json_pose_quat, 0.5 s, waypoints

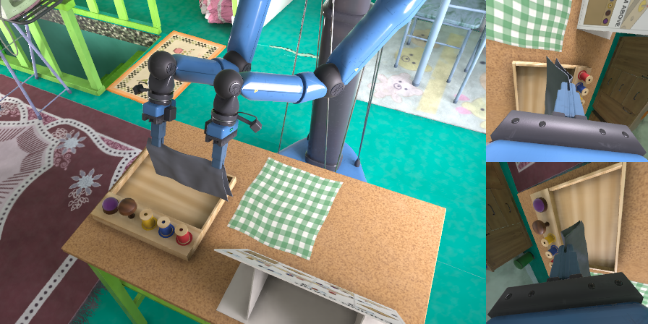R 598 -341 206, 44 1 -90, -90 0 -44, 3. L 599 -141 206, 43 1 -90, 90 0 43, 2. Base. Camera 1192 260 1056, -56 -31 -77, -44 90 -4
{"right": {"position": [0.598, -0.341, 0.206], "rotation": [0.160, -0.690, 0.688, -0.156], "gripper": 0.003}, "left": {"position": [0.599, -0.141, 0.206], "rotation": [0.155, 0.688, 0.691, 0.160], "gripper": 0.002}, "base": [0.000, 0.000, 0.000]}

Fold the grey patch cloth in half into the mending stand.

{"right": {"position": [0.598, -0.339, 0.206], "rotation": [0.159, -0.691, 0.688, -0.157], "gripper": 0.006}, "left": {"position": [0.599, -0.139, 0.207], "rotation": [0.156, 0.687, 0.691, 0.159], "gripper": 0.000}, "base": [0.013, -0.079, 0.005]}
